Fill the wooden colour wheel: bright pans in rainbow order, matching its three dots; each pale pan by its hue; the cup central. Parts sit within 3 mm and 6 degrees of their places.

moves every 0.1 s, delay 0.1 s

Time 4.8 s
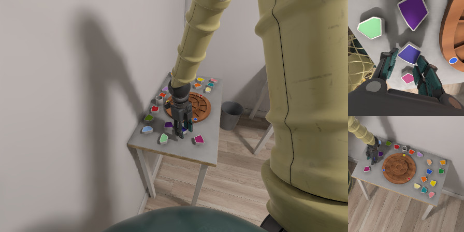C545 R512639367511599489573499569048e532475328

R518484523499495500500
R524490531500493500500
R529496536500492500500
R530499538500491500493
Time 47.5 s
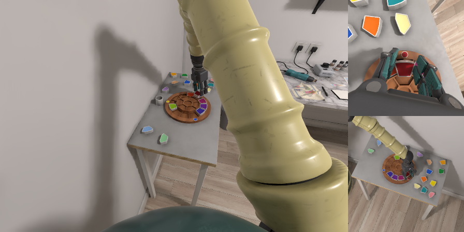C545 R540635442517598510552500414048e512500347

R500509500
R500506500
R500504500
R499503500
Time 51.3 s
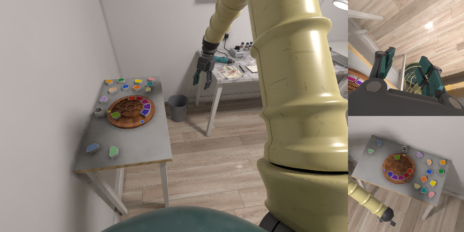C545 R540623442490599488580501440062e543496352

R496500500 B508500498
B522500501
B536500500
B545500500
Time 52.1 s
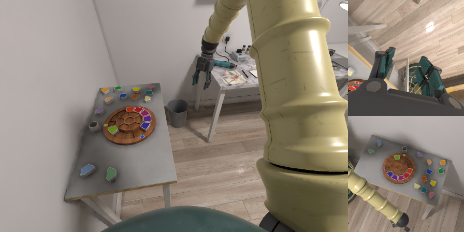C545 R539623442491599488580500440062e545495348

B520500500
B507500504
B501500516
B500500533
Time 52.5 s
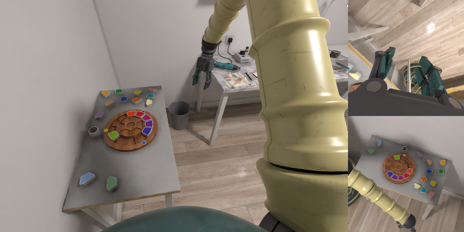C545 R539623442490599487580500440062e545496351

R497501501 B500500548
R496501501 B499500559
B499500565
B499500568
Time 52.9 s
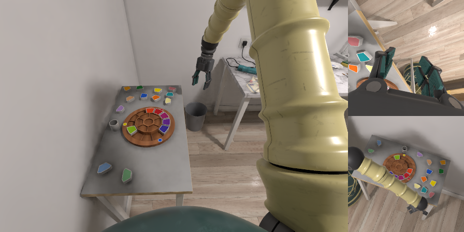C545 R539623442490599487580500440062e547496350

R499499500 B500500566
B500500559
B500500548
R501499499 B500500533
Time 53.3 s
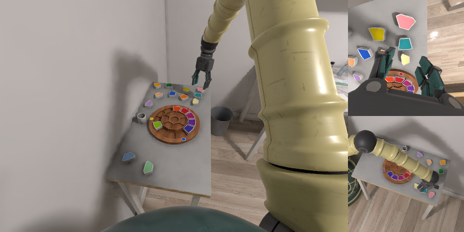C545 R539623442491599487580500440062e547496350

R502499499 B500500516
R504500499
hold
hold
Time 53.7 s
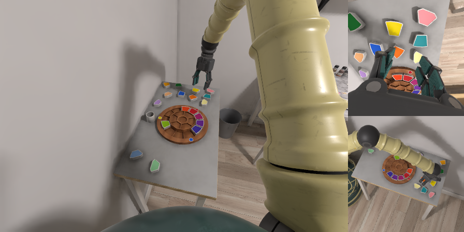C545 R539623442491599488580500440062e544496351

hold
R507499499499500501495
R515499497497500502500
R521500497496499503500
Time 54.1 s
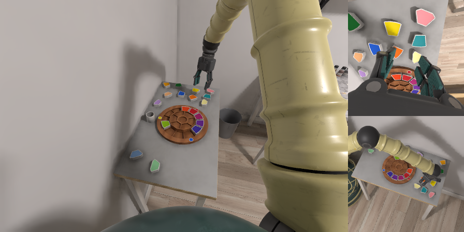C545 R542623441490599486580500440057e546496351

R522505497495499504500
R519526497496500503500
R514546497497500502500
R507537499
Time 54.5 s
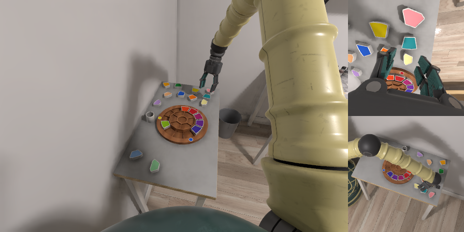C545 R550630441485597480581500441057e554500355

R503513500
hold
R500497498500500500500
R499500500
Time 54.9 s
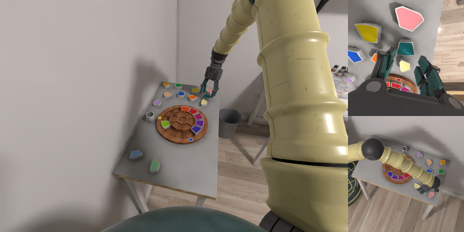C545 R552636440485597479581500441057e556505359

R499502501
hold
hold
hold
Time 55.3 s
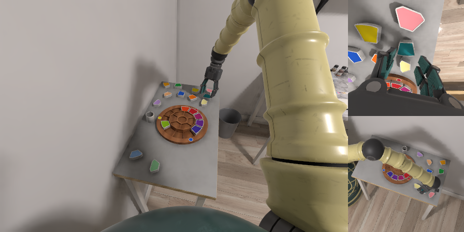C545 R551637440485597479581500441057e556506359

hold
hold
hold
R500499500
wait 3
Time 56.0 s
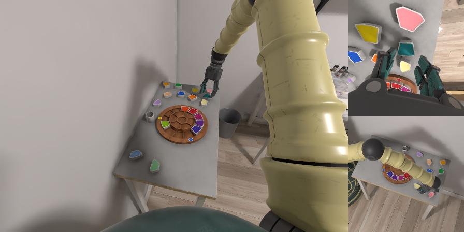C545 R551637440485597479581500441057e556506359

R498505500
R497511500
R498515500
R499513500
R500508499
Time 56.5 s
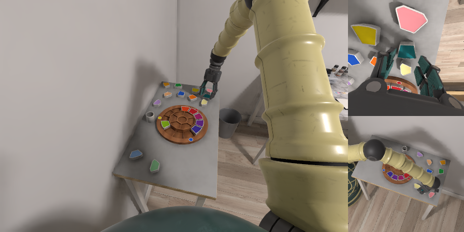C545 R551641440485597479581500441057e556508360

R500503499
hold
R499500500500499500484
hold
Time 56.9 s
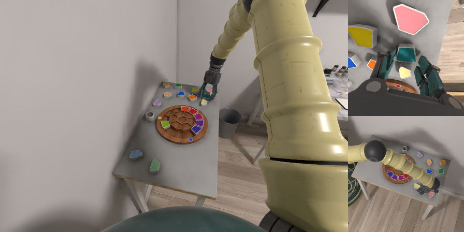C545 R551643440485597479581500441057e556509361

hold
hold
R500498500
R500492500500500500492
R499484498
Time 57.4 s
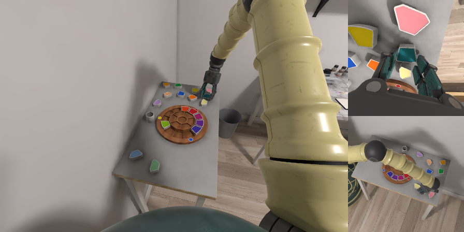C545 R551643440485597479581500442048e556509361

R495477491
R489476483
R483482472500498499500
R477488462
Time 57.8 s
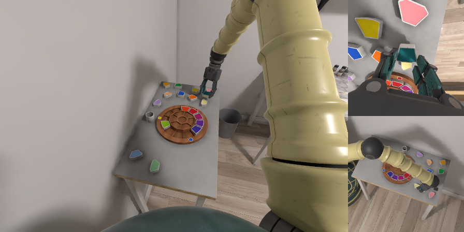C545 R549635437485597479581500442048e555502356

R473494455500497500500
R472497452500497500500
R471499451499497500500
R470499451499497500500
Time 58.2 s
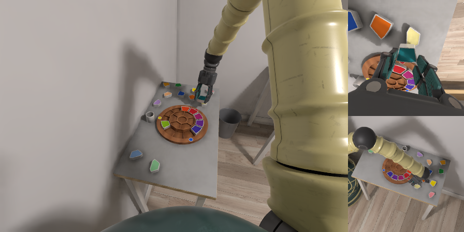C545 R538632419486597479584500445048e549490347

R471499451499497500500
R471499451499497500500
R471499452499497500500
R471500452500497501500
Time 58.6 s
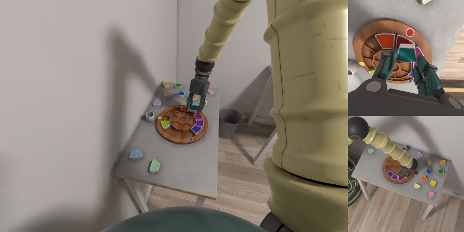C545 R526632397487597478586500449048e543481337

R471500451500497501500
R471500452499497500500
R474500457499498500500
R478501464499498500500
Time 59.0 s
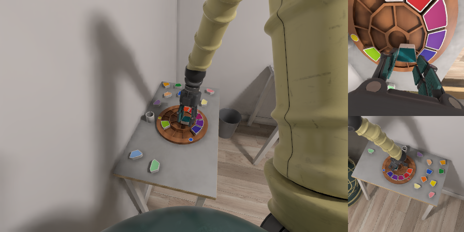C545 R513633376488597478588500453048e536474328

R484502473
R490502483500499501500
R494502491
R497502496
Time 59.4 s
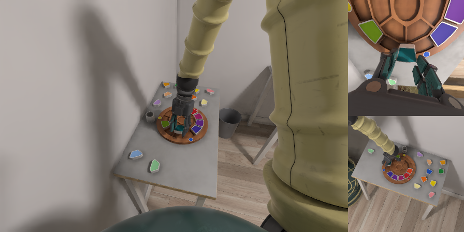C545 R506634364489597477589500455048e532471324

R499502499
hold
hold
hold
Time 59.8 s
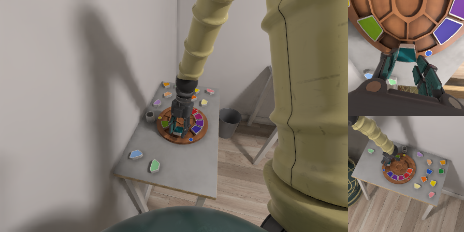C545 R506634363488597477589500455048e532472324

hold
R500505501500499500500
R500510501
R500511501
R500510500
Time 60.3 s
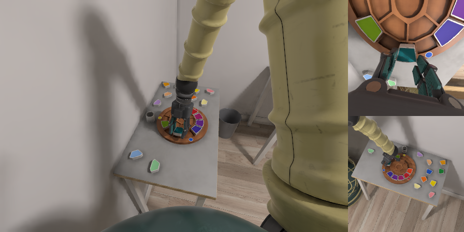C545 R506637363488597477590500455048e532473326

R500509499
R499509500
R499506500
R500503500
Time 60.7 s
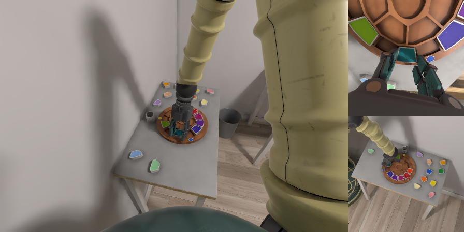C545 R506641363488597477589500455048e532476330

hold
hold
hold
R500501499500500500510
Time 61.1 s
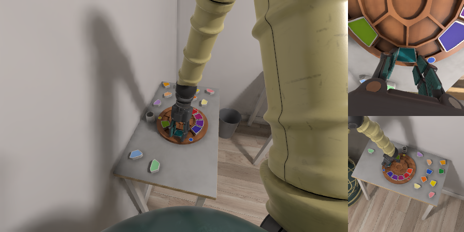C545 R506642363488597477589500455048e532476330

R500501499500500500509
R500500500
hold
R500495500
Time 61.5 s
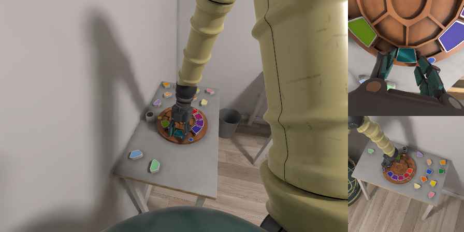C545 R506642363488597477589500455057e532477330

R500487500
R499484504501497499500
R497488513502492499500
R494493526503486499506
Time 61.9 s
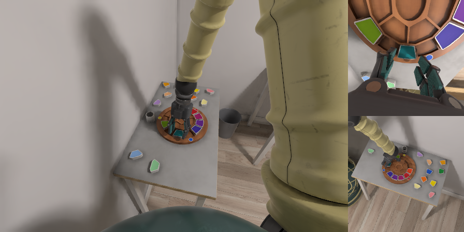C545 R505637365490597478591500458057e531474327

R493496539504480498500
R492497548506475498500
R490498553507472499500
R490500556508471500500
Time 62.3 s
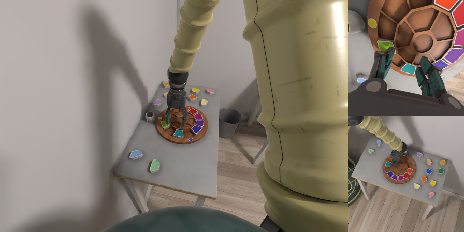C545 R502635382498598482599500489063e527477329

R490501558508471501500
R489500557508470501500
R489500556508470502500
R489500557508470503500
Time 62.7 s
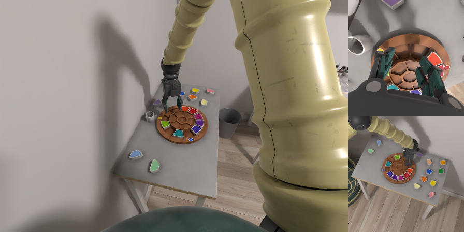C545 R497635406502600493594500533063e527484338

R489501558508470504500
R489501557507470505500
R489501557506470506500
R488500557506470507500
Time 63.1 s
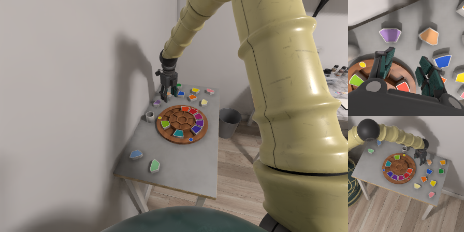C545 R492635431497600503571500571063e535495349

R488501557505470507500
R488502556504470507500
R488503556504471508500
R491503554503473508500
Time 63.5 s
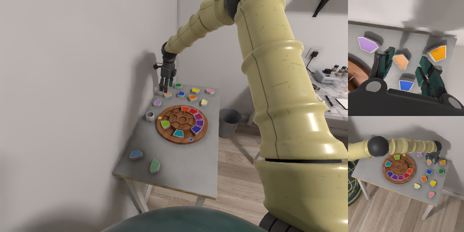C545 R487635455486599504532501595063e547513363

R493503547502476508500
R493503536502481506500
R495503525501487504500
R496502514501492503500
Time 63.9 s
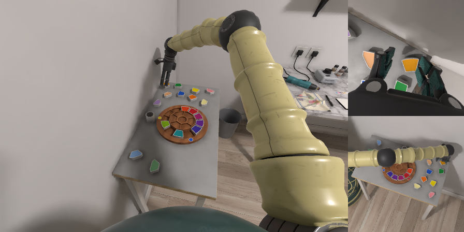C545 R484636473476597499500501600063e549536373

R497501506501496502500
R498500502
hold
hold
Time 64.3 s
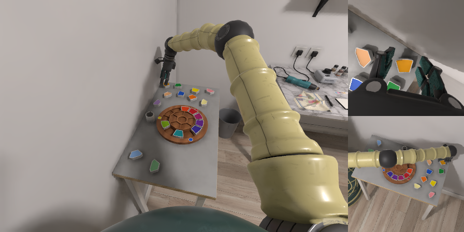C545 R483637476474597498495500600063e548543375

hold
hold
R499505499
R498510498
R499513498
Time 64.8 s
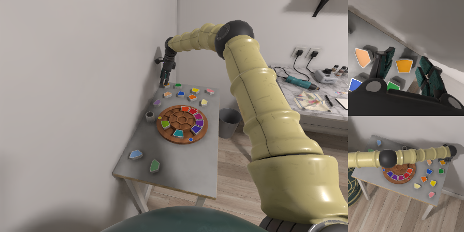C545 R483638476474597499495500600063e548543375

R500512499
R500509500
R499504500500500500478
hold
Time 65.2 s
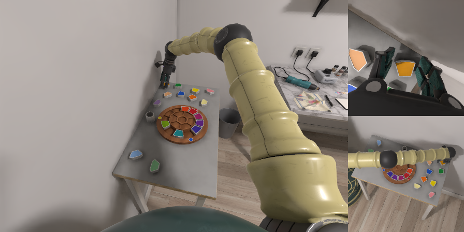C545 R483643476474597499495500600063e547545376

hold
R500500500
R500498500
R500492500500500500492
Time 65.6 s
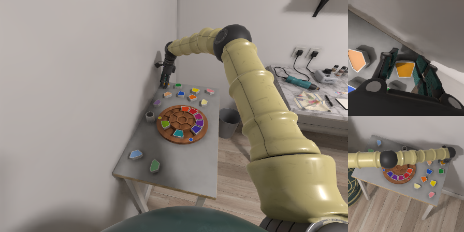C545 R482643476474597499495500600048e547545376

R500484498
R501478491500503500500
R502477482500507500500
R503482470500512500500
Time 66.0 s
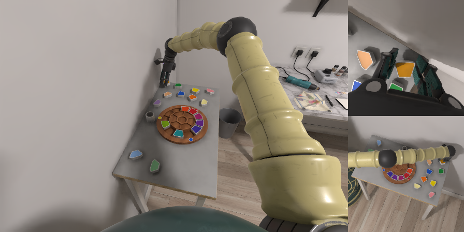C545 R483636474474597500498500600048e549540374

R504489460500517500500
R505494453500520500500
R506497450499521499500
R506499449499522499500
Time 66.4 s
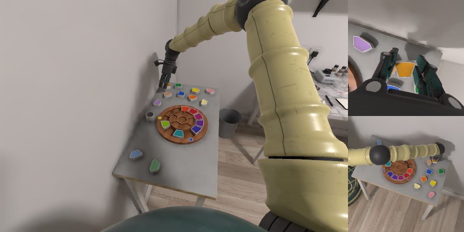C545 R485633456474596507525499597048e556519366

R507499449499522499500
R507499449499522500500
R507499449499522500500
R506499449499521499500
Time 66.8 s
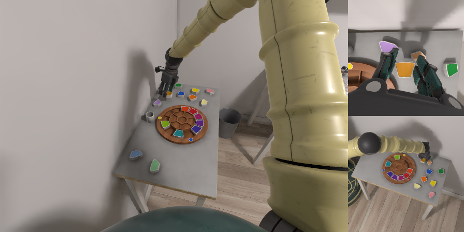C545 R488633434478596515555500583048e552498354

R505500450499521499500
R504500455499519499500
R505502462500516499500
R504503472500512499500
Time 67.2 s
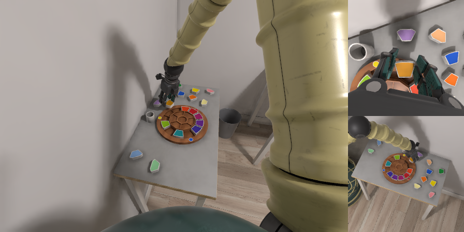C545 R491633414483596521577500563048e540484340

R501503482499508500500
R500502491499504500500
R500502496
R500501498
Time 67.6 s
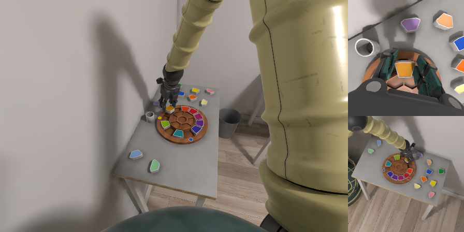C545 R491634407486597522584500555048e532480334

hold
R500500500
hold
hold
hold
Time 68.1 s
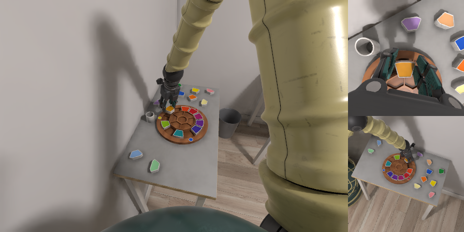C545 R491635407486597522583500555048e532480334

R500504500500501500500
R499508501
R499510502500501500500
R500510501
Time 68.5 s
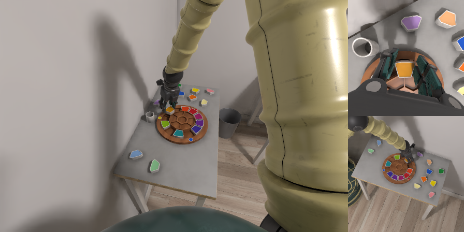C545 R491637407486597522584500554048e531481335

R500510499
R500509499
R500506499
hold
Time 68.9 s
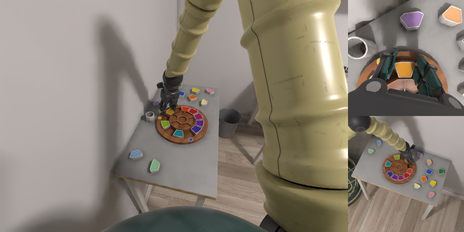C545 R491641407486597522584500554048e530483338

R500500500
hold
hold
R500501500500500500510
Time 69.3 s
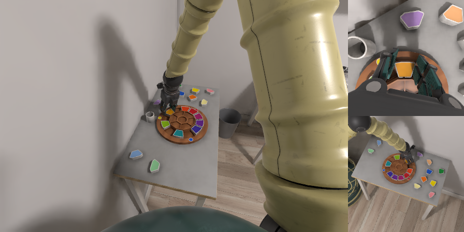C545 R491641407486597521584500554048e530484338

R500501500500500500509
hold
hold
R499495499
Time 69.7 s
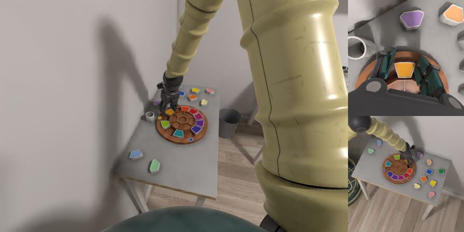C545 R491642407486597521584500554057e530484338

R499486499
R501484504500502499500
R504489513499505499500
R506496525497509499506
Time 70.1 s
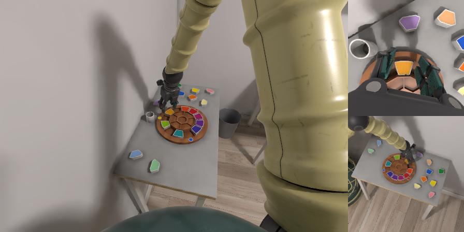C545 R492637409487597522585500552057e530482336

R510498538496514498500
R512497547495517497500
R513498551495519497500
R514500554495520498500
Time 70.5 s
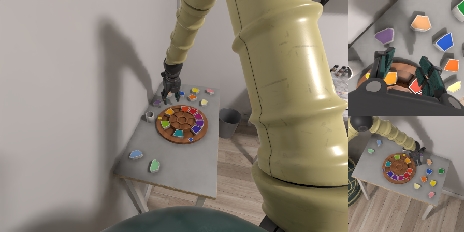C545 R496635426494598517595500533063e527487340

R514501555494520499500
R514501555494521499500
R514503554494521499500
R513504550495519500500
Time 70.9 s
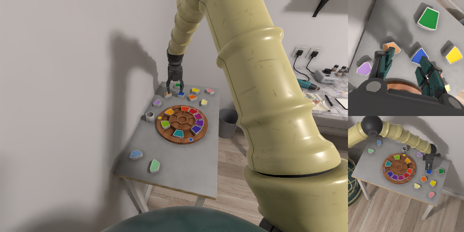C545 R502636449500600508600500502063e522501351

R511504544496516501500
R509504535497513501500
R506504524498509500500
R503503514500505500500
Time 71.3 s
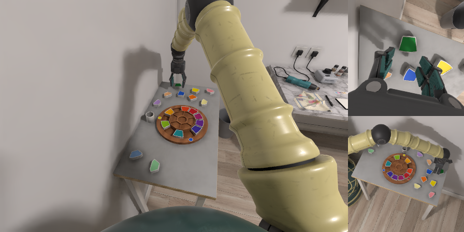C545 R506638467500600500598500479063e522519362

R501501506
R501499501501501500500
hold
R499500500500500500500
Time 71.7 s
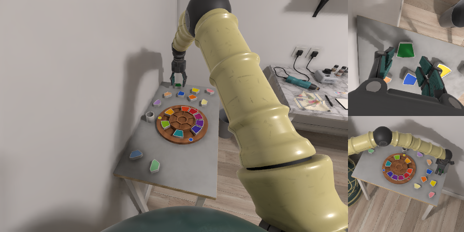C545 R507638469500600500597500476063e523524364

hold
hold
hold
R499504499500499500500
R498509498
